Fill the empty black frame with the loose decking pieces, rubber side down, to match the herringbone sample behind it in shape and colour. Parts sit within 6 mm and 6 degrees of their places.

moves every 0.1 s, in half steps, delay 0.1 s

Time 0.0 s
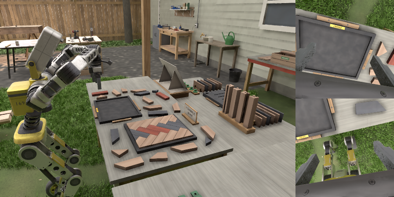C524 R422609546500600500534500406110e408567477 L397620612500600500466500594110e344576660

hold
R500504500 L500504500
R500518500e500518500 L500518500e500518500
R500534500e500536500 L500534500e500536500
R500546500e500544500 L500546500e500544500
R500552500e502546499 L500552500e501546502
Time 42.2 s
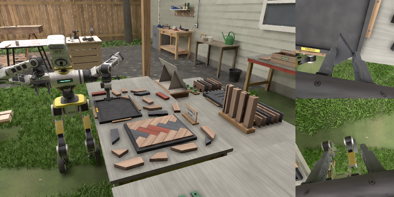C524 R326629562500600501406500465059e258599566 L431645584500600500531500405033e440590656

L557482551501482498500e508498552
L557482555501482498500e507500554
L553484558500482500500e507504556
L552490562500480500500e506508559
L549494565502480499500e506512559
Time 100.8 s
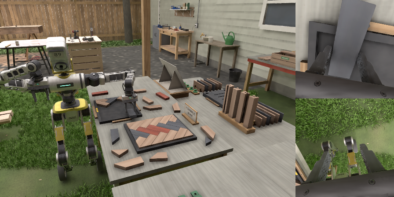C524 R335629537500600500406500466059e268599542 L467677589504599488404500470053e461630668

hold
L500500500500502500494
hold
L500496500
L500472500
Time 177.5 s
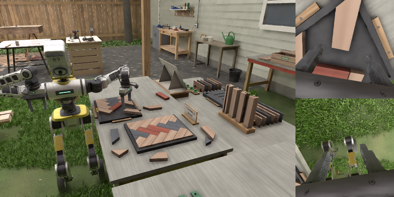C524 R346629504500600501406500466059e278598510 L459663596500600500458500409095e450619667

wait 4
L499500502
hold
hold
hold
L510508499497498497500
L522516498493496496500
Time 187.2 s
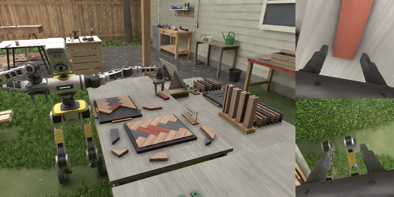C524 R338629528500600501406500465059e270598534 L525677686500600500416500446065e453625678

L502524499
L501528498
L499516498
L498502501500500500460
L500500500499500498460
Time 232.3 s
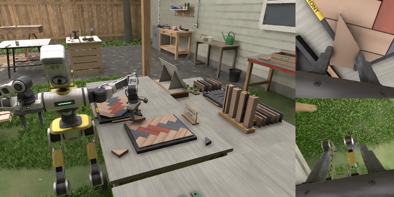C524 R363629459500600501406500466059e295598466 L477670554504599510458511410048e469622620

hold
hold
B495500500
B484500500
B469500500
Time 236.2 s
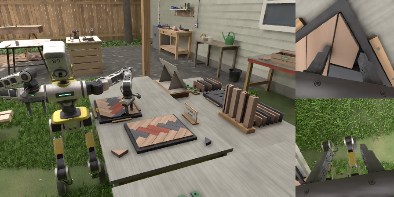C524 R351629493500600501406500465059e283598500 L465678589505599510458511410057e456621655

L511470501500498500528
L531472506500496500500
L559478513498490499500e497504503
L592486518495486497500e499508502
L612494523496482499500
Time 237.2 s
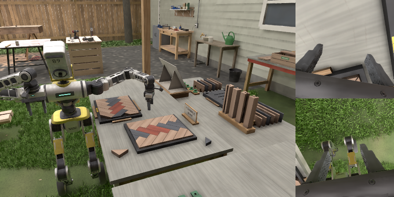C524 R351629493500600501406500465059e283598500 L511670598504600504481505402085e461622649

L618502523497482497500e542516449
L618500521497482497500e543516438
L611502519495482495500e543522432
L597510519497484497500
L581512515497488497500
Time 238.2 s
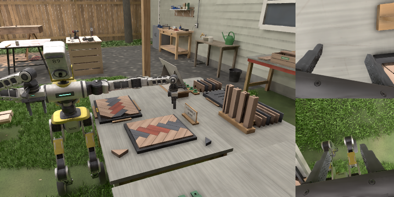C524 R351629493500600501406500465059e283598500 L549674605505600500502500400085e477631621

hold
hold
B502500500
B507500500
B515500500
B524500500
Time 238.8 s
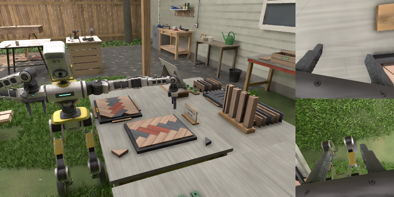C524 R351629492500600501406500465059e284598497 L550674603505600500502500400085e478631618

B533500500
B541500500
B548500500
B554500500
B559500500
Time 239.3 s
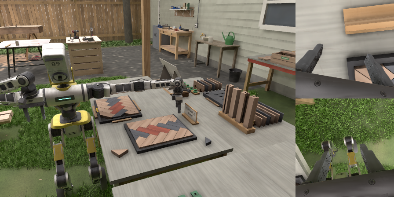C524 R359629471500600501406500465059e292598474 L558674583505600500502500400085e486631595

B563500500
B566500500
B567500500
B567500500
B566500500
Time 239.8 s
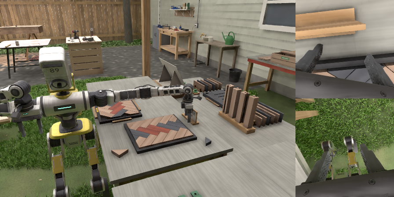C524 R371629437500600501406500465059e305598440 L570674549505600500502500400085e499631561

B564500500
B561500499
B556500499
B550500500
B544500500
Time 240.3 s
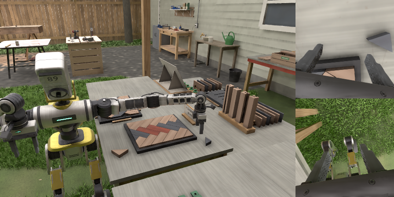C524 R383629405500600501406500466059e316598410 L582674517505600500502500400085e510631530

B536500500
B528500500
B519500500
B510500500
hold
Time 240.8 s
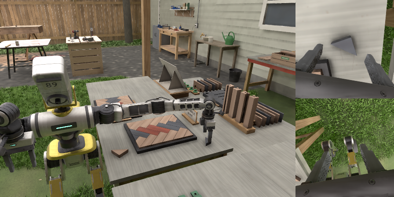C524 R388629390500600501406500466059e321598396 L587674501505600500502500400085e515631517

hold
hold
hold
hold
L519510503501500489460
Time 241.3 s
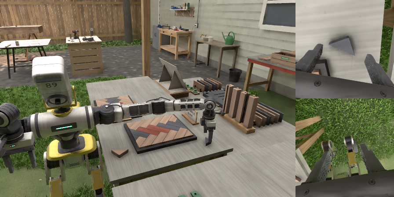C524 R388629390500600501406500466059e320598397 L587674502505600500502500400085e515631517

L541520505501500481460
L549520503500498477460
L546518500499500475477
L528526503502500483500
L507534502501500496500
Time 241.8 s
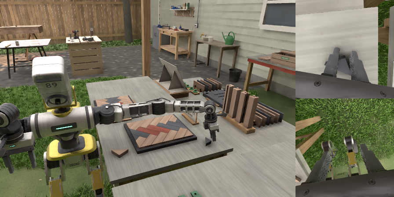C524 R388629390500600501406500466059e320598397 L598680502524597501502500400022e515632518

L481524499500500508500
L463508500499500519500
L454500498498500523500
L458498497499500525500
L475480499500500516500
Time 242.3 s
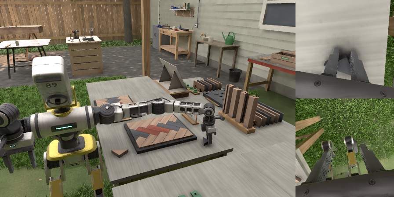C524 R388629390500600501406500466059e320598397 L589683502508600500502500400022e515632519

L493464498500502506528
L498470501501512502500
L498488501502526501500
L496496499502546501500
L494498500502564501500
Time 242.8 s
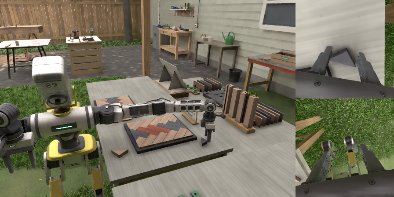C524 R388629390500600501406500466059e320598397 L587677502504600500482501402050e515632517

L492500500502572501500
L491500498502572501500
L492500500502572501500
L492500500503574503500
L491500498501574504500
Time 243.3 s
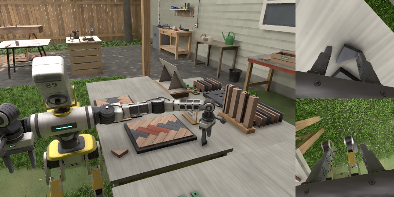C524 R388629390500600501406500466059e321598397 L585677502503600500423502437050e514631520

L491500498501572502500
L490500501501572502500
L492500500501572502500
L493500498501566502500
L494500500501556502500
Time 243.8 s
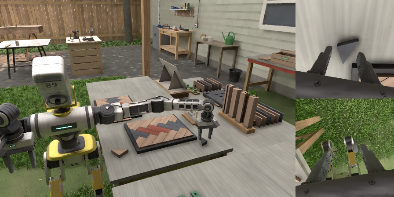C524 R388629390500600501406500466059e320598397 L583677501501600500400501499050e514630522

L496500501501540502500
L498500501501524502500
L498500499500510500500
hold
L501500502500500500500
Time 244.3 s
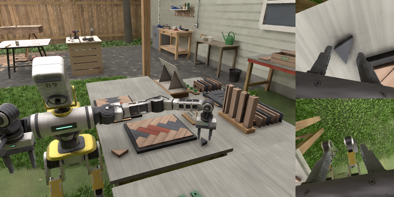C524 R388629390500600501406500466059e321598397 L582677502500600500402500520050e513630523

hold
hold
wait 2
L498500501
L499500502
hold
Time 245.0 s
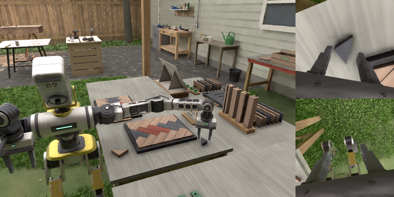C524 R388629390500600501406500466059e320598397 L582677502500600500402500520050e513630523

hold
hold
L508504500500496500500
L514508498500492500500
L510518497
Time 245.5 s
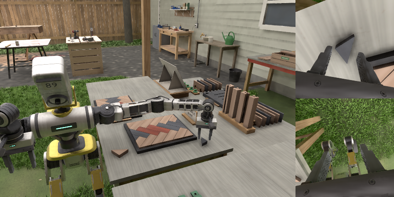C524 R388629390500600501406500466059e320598397 L584678502500600500402500517050e514631520

L502522499500498500500
L501516502
L501506502500500500460
L500500500500500500460
L500500500500500500467
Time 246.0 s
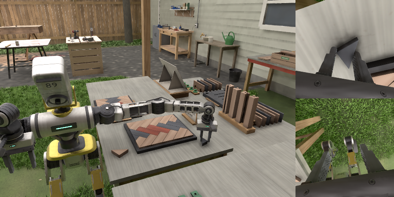C524 R388629390500600501406500466059e320598397 L584681502500600500401500517033e514631520

hold
L500496500
L500478500
L496456499500498500500
L478448494502486499500
L457448487502470499500
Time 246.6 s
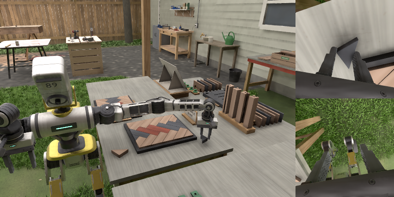C524 R388629390500600501406500466059e321598397 L582673501500600500401500512033e514630522

L433462481502454501500e471478566
L413478476505442503500e465478568
L399490474505434503500e464482564
L388496471504424501500e462478558
L379500467504418501500e459468553
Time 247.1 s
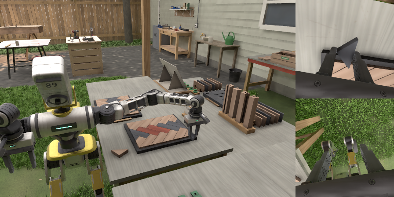C524 R388629390500600501406500466059e321598397 L558667495500600504410502457033e504623539

L373502467506416500500
L372500465506416498500
L372500465508414498500
L372500465508414498500e484470509
L376502466507416496500e485452498
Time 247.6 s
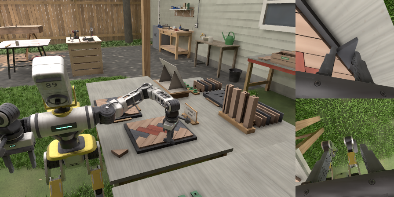C524 R388629390500600501406500466059e321598397 L523667486498599510469509405033e497616547

L381504466507420496500e492456492
L390508470507428496500e505478482
L408512474507438496500e516494481
L435514483504456499500e514502484
L462512490502474499500e511504487
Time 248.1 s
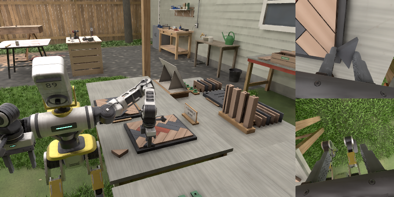C524 R388629390500600501406500466059e321598397 L497669479495599514529515405033e498610543

L484506494e506500492
L495502497
hold
hold
B498500500
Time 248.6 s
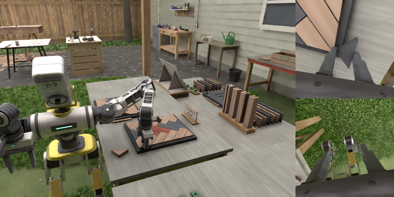C524 R388629390500600501406500466059e320598397 L494670478495599514533515407033e499610542

B493500500
B485500500
B476500500
B467500501
B459500501
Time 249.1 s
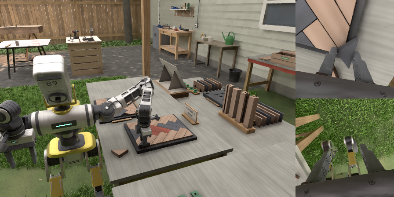C524 R385629399500600501406500466059e317598406 L491670488495599514533515407033e495610552

B452500500
B446500500
B441500501
B437500501
B434500501
